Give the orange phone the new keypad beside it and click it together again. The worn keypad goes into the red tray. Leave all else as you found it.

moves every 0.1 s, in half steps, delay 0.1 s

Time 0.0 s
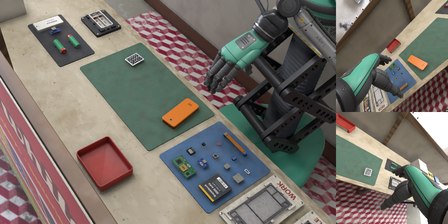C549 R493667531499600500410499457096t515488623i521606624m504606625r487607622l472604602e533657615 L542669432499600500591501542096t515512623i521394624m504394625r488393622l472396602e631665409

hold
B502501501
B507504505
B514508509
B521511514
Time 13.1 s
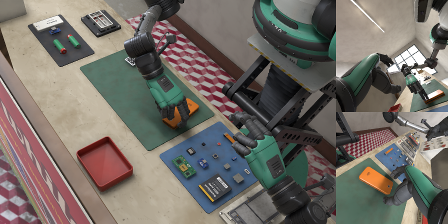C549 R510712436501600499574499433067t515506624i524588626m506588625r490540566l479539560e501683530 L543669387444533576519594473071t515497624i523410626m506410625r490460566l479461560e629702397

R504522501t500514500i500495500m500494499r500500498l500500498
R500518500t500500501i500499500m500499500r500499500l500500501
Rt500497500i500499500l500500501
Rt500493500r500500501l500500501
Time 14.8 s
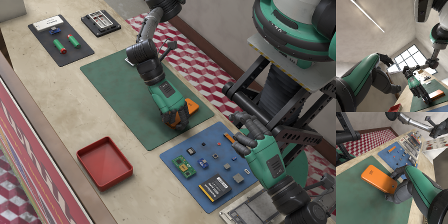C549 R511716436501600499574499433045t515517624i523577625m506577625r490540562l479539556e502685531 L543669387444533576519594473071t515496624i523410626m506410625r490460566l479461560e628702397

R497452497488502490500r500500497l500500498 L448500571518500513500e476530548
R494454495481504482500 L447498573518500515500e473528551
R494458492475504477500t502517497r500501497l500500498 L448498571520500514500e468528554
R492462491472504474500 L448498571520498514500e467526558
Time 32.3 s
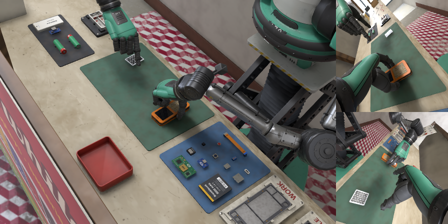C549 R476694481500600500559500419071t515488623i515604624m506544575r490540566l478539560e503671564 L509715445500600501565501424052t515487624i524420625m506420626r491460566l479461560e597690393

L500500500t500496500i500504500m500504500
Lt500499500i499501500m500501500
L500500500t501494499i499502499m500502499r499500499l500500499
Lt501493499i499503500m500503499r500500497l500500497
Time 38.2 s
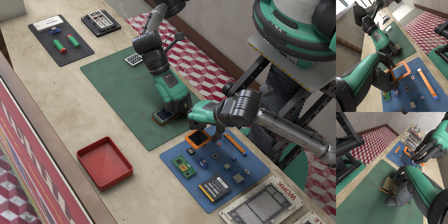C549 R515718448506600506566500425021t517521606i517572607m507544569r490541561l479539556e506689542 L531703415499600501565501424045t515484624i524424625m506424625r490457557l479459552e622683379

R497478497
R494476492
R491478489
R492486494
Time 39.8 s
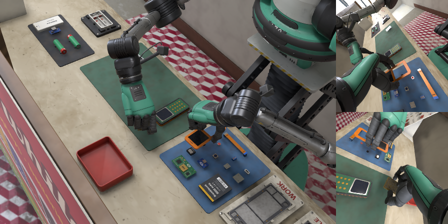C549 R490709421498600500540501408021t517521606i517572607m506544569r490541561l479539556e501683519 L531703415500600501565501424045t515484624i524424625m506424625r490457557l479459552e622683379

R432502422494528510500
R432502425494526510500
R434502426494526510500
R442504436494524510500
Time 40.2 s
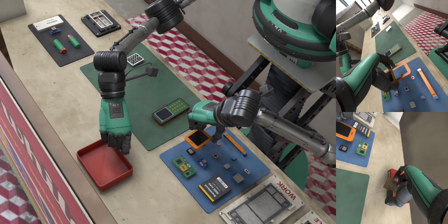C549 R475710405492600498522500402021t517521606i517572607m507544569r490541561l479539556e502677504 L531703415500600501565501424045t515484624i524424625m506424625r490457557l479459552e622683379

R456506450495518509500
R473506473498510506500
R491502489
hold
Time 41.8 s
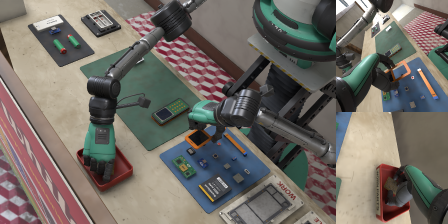C549 R467720394486599497510498401021t517521606i517572607m507544569r490541561l479539556e507674493 L531703415499600501565501424045t515484624i524424625m506424625r490457557l479459552e622683379

Rt500499500i500501500l500499500
Rt500498500l500499501
R500498500t500497500i500502500
Rt499496500i499505500m500500502r500500502l500500501
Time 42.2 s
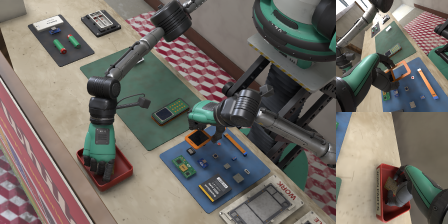C549 R467720394486599497510498401022t517521606i517572607m506544569r490541561l478539555e507674493 L531703415500600501565501424045t515484624i524424625m506424625r490457557l479459552e622683379

Rm500500504l501500502
Rm500500504r500500502
R500496500t500499500m500500503r500500502l501500502
R500474503m500500502r500500502l500500502
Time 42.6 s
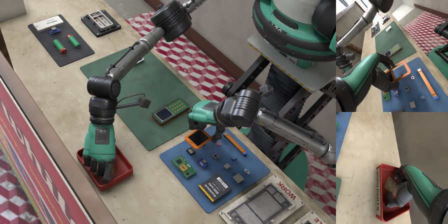C549 R467720394486599497510498401028t516517606i516577607m506543572r490541563l479539557e507674493 L531703415499600501565501424045t515484624i524424625m506424625r490457557l479459552e622683379

R501452508500498500500
R503450528501494498500r500499501
R506464549501492498500r500499501e475506552
R508480575503488497500e473520573
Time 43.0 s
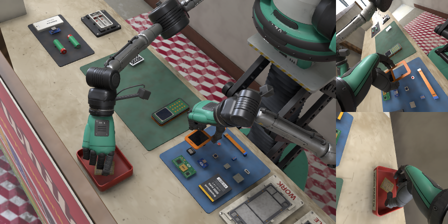C549 R467713396486599497512498401029t516517607i516577607m506543574r490541565l478539559e505673496 L531703415499600501565501424045t515484624i524424625m506424625r490457557l479459552e622683379

R511492593502484494500r500500501e478528586
R512500604502480494500e484530591
R513498607502480494500e488522592
R514500605504480495500e493516590
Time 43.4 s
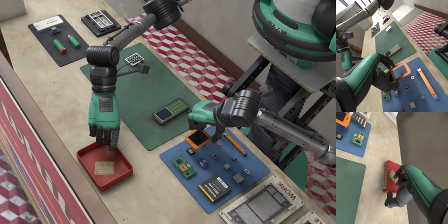C549 R469710414489599496523499403029t516517607i516577607m506543574r490540566l478539559e500679513 L531703415499600501565501424045t515484624i524424625m506424625r490457557l479459552e622683379

R514500605504480495500
R511500606502480494500
R513500607502480494500
R513500607504480495500
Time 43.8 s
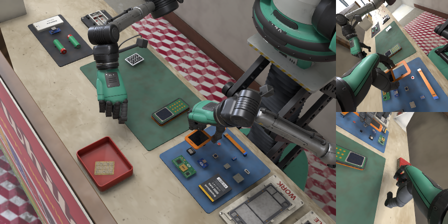C549 R472710436491600497536500407029t516517607i516577607m506543574r490540566l478539559e499681532 L531703415499600501565501424045t515484624i524424625m506424625r490457557l479459552e622683379

R513498607504480495500
R511498606502482494500
R511500606502482494500
R511500606504480495500
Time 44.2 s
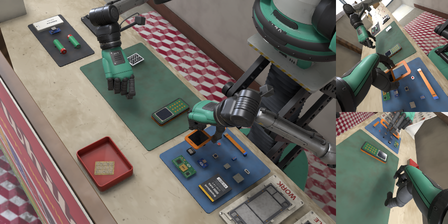C549 R474710458494600497548501412029t516517607i516577607m506543574r490540566l478539559e502680550 L531703415499600501565501424045t515484624i524424625m506424625r490457557l479459552e622683379

R513500607504480495500
R513498607502480494500
R511500606502482494500
R509502599504484495500
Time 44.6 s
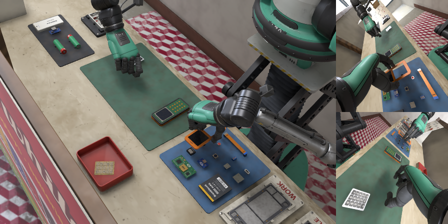C549 R477710480497600499560501420029t516517607i516577607m506543574r490540566l478539559e506674566 L531703415499600501565501424045t515484624i524424625m506424625r490457557l479459552e622683379

R509506586503484497500
R506514562503488497500
R503520537
R502516517501498498500
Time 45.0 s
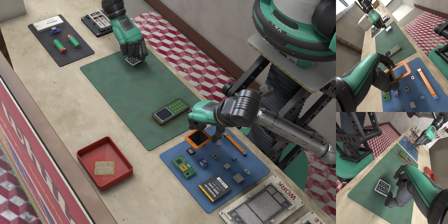C549 R479712498499600500568501427029t516517607i516577607m506543574r490540566l478539559e511665578 L531703415499600501565501424045t515484624i524424625m506424625r490457557l479459552e622683379

hold
hold
hold
R502514501498498499500
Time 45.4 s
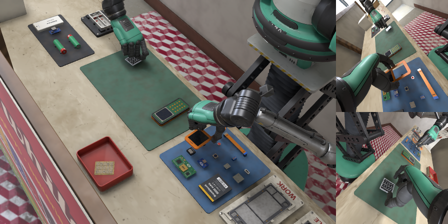C549 R479714500499600500569501428029t516517607i516577607m506543574r490540566l478539559e511664579 L531703415500600501565501424045t515484624i524424625m506424625r490457557l479459552e622683379

R503528503
R503530503e503504500
R502522501498500499500
R500512500
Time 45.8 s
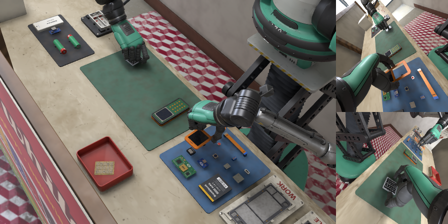C549 R480719500500600500570500428029t516517607i516577607m506543574r490540566l478539559e512665579 L531703415499600501565501424045t515484624i524424625m506424625r490457557l479459552e622683379

hold
hold
hold
Rt501505500i501495500
Ri501490501
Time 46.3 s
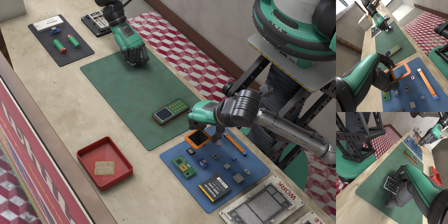C549 R480720500501600499570499428029t516517607i516577607m506543574r490540566l478539559e512666579 L531703415500600501565501424045t515484624i524424625m506424625r490457557l479459552e622682380

Ri501495500
Rt500503500i500495500
Rt499499499i500498499
Rt499500499m500500498r500500498l501501498
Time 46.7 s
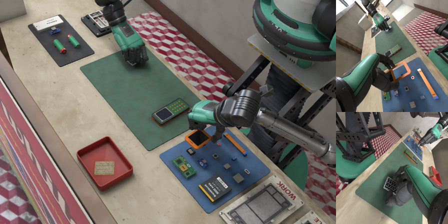C549 R480720500501600499570499428021t517521607i517571608m506543574r490540566l478539559e512666579 L531703415499600501565501424045t515484624i524424625m506424625r490457557l479459552e622682380

Ri501497499m500500497r500500497
Rt500501500m500500497r500500497l501500497
Rt500502500i500498500m500500497r500500497l500500498
Rt501502500i500498500m500500497l500500498
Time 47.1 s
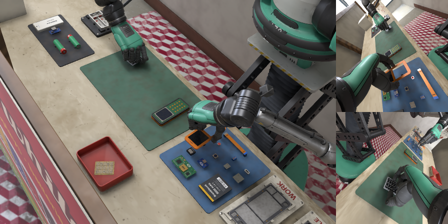C549 R480720500501600499570499428020t516521606i517569607m506544571r490540563l479539557e512666579 L531703415499600501565501424045t515484624i524424625m506424625r490457557l479459552e622682380

Rr500501498
R503494497
R506486492
R511480481i500498500m500500501
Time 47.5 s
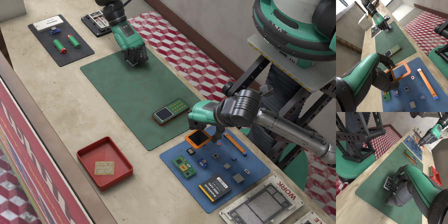C549 R480719499501600499570499428018t517522606i517567607m507544568r490541561l479540555e512666579 L531703415500600501565501424045t515484624i524424625m506424625r490457557l479459552e622682380

R520478467t500501500r500500501l500500501
R525480458t500502500i500501500m500500506r500499505l500499504
R517488470t500501500i500499500m500500505
R507496488i500501500
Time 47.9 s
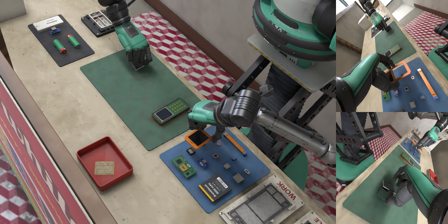C549 R484715493501600499570499428016t517524606i517567607m507543572r490540564l479539558e511667577 L531703415500600501565501424045t515484624i524424625m506424625r490457557l479459552e622682380

Rt500501500i500499500
Rm500500499r500500499l500501499
Rm500500498
R497506503t501502500i500501500m500500501r500500501l500500501
R498512506r500500501
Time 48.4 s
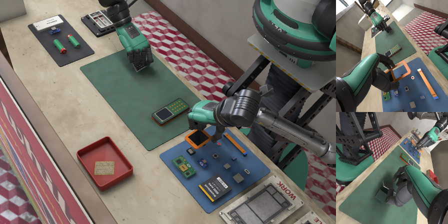C549 R484715492501600499570499428015t517525606i517566607m507543573r490540565l478539558e511668576 L531703415499600501565501424045t515484624i524424625m506424625r490457557l479459552e622682380

R499516504
R501514498
R508512491
R514508486
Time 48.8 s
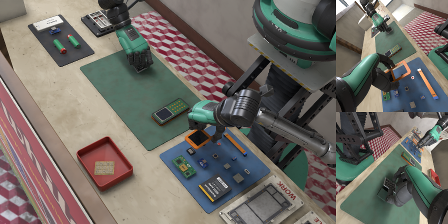C549 R484718493501600499570499428014t518526606i517567607m507543575r490540566l478539560e511669576 L531703415499600501565501424045t515484624i524424625m506424625r490457557l479459552e622682380

R517504483
R520502483
R518500481
R518500481
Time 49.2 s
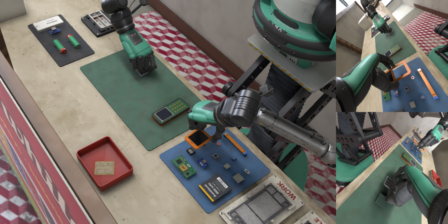C549 R487719489501600499570499428014t518526606i517567607m507543575r490540566l478539560e511671575 L531703415500600501565501424045t515484624i524424625m506424625r490457557l479459552e622682380

R519500480
R517502483
R511500491
hold
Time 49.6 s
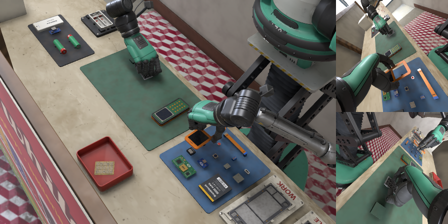C549 R491719485501600499570499428014t518526606i517567607m507543575r490540566l478539560e511673574 L531703415499600501565501424045t515484624i524424625m506424625r490457557l479459552e622682380

hold
hold
R500500500
hold
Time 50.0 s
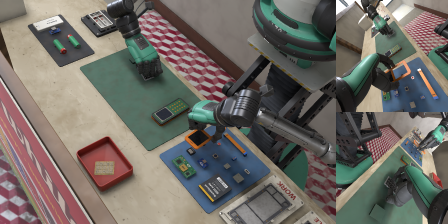C549 R492719485501600499570499428014t518526606i517567607m507543575r490540566l478539560e511673574 L531703415499600501565501424045t515484624i524424625m506424625r490457557l479459552e622682380

R500502500
hold
hold
hold
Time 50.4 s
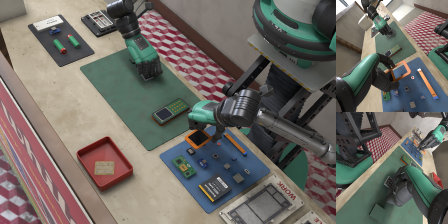C549 R491719485501600499570499428014t518526606i517567607m507543575r490540566l478539560e511673574 L531703415499600501565501424045t515484624i524424625m506424625r490457557l479459552e622682380

R500500500t499496500i499504500
R501502498t499492501i499508500
R501504498504508498500
R501502498508516494500t499495500
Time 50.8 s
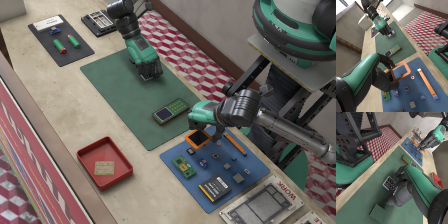C549 R492720485501600499569499428022t517521607i517573607m507543575r490540566l478539560e511673573 L531703415499600501565501424045t515484624i524424625m506424625r490457557l479459552e622682380

R501500498508518491500
R501500498508518491500
R503502500506520492500
R500502500506518492500
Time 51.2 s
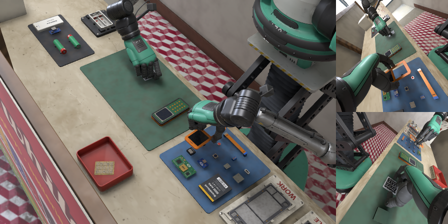C549 R492720485507600505559499419027t516518606i516575607m507543575r490540566l478539560e511673573 L531703415499600501565501424045t515484624i524424625m506424625r490457557l479459552e622682380

R500500500504512495500
hold
hold
R501502498
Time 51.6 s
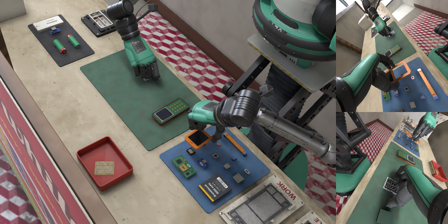C549 R492720485510599506553500415027t516518606i516575607m507543575r490540566l478539560e511673574 L531703415499600501565501424045t515484624i524424625m506424625r490457557l479459552e622682380

R503506497502498501500
R503508497
R503508497
hold
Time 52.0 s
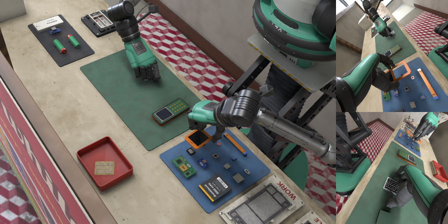C549 R492722484510599507554501416027t516518606i516575607m507543575r490540566l478539560e511674573 L531703415499600501565501424045t515484624i524424625m506424625r490457557l479459552e622682380

hold
Rt501505500i501495500
R502502501
R502500501
Ri500496500
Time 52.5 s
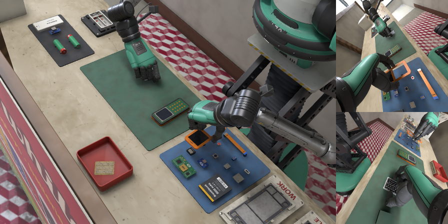C549 R492722484509599507554501416023t517520606i517572607m507543575r490540566l478539560e511674573 L531703415499600501565501424045t515484624i524424625m506424625r490457557l479459552e622682380

Rt499500500i500498500m500500499r500500499l501500499
Rt500500499m500500497r500500497l501500498
R500502500l501500497
Rt500503499i500497499m500500497r500500497
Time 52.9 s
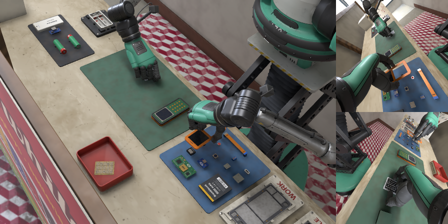C549 R493722484510599507554501416022t516520607i517571608m507543574r490540565l479539559e511674573 L531703415499600501565501424045t515484624i524424625m506424625r490457557l479459552e622682380

Rm500500497l500501498
hold
Rm500500498r499501498l500501499
R501498498
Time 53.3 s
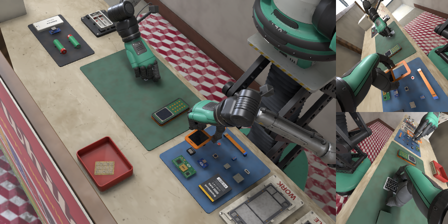C549 R493722484510599507554500416022t516521606i517571607m507544569r490540562l479540556e511674573 L531703415499600501565501424045t515484624i524424625m506424625r490457557l479459552e622682380

R501496498
R500490500
R500484500
R503476497
